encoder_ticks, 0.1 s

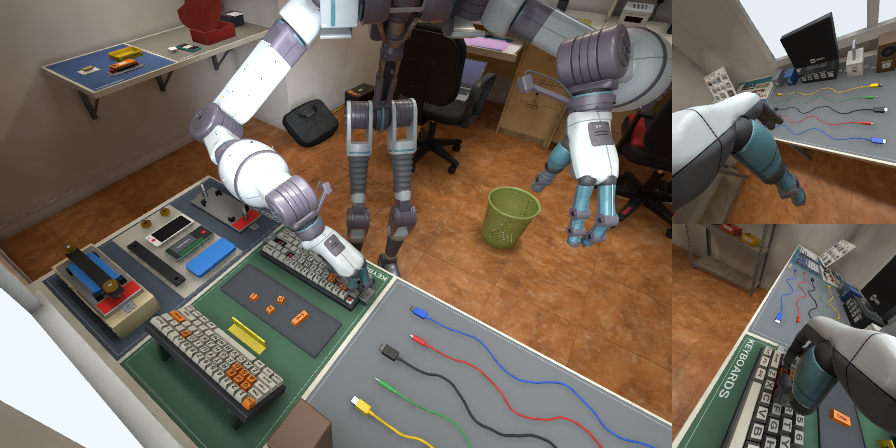R joints 47 47 -36 103 66 -62 -9, 668 -212 30, -8 8 -99, 73 68 0, 8, tips 24 37 133, 27 77 135, 9 55 81. L joints 85 45 -57 113 48 -90 55, 730 162 290, 0 0 -100, -100 0 0, 119, tips 21 14 152, 30 -130 154, 6 -130 154. Torso joints 509. Base. Camera 1177 -274 722, -71 5 -70, 8 100 -1
2584,2584,1638,3218,2799,1341,1943,8,24,37,133,27,77,135,9,55,81,3013,2565,1395,3334,2595,1026,2677,119,21,14,152,30,-130,154,6,-130,154,509,0,0,2048

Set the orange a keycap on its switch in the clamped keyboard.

2590,2585,1635,3220,2798,1327,1949,10,25,37,133,26,77,135,9,55,81,3013,2565,1395,3333,2595,1026,2677,119,21,14,152,30,-130,154,6,-130,154,509,0,0,2048
